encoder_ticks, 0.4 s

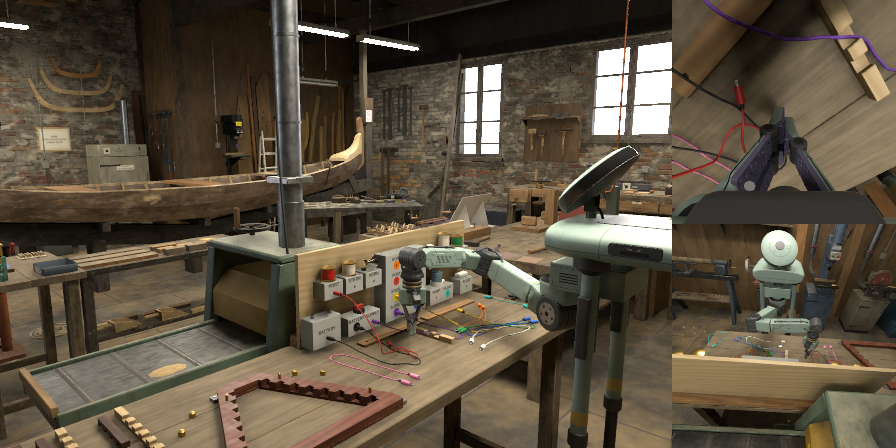R joints 26 102 -77 107 105 -99 125, 625 228 69, 0 0 -100, -66 -76 0, 0. Torso joints 589. Base. Camera -392 1554 698, 71 -68 -16, -70 -72 -2
2338,3208,1176,3271,3248,920,3476,0,589,0,0,2048

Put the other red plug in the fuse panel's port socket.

2318,3232,1192,3240,3258,896,3470,39,589,0,0,2048
